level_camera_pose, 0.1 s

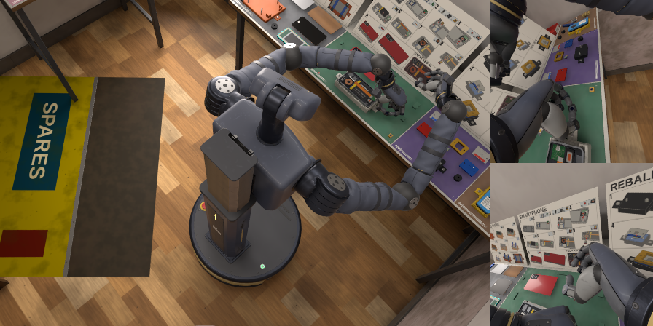R 667 1201 865, -54 55 63, 76 0 65, 10, tips 18 29 106, 18 65 108, 7 44 74, -10 40 66, -22 39 59. L 575 1318 782, -5 99 -12, -93 -1 36, 5, tips 18 -32 106, 18 -60 108, 7 -44 66, -10 -41 59, -21 -40 54. Base. Camera 2164, 3 92 40, 100 -4 0
R667800466446555563576500565010t500500500i500500500m500500500r500500500l500500500 L644830446495599488407499536005t500500500i500500500m500500500r500500500l500500500 B500500500

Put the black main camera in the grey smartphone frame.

R667800466446556563576500565010m500500499r500501500 L638825455492599489411497545002t500498498i500504498l501500501
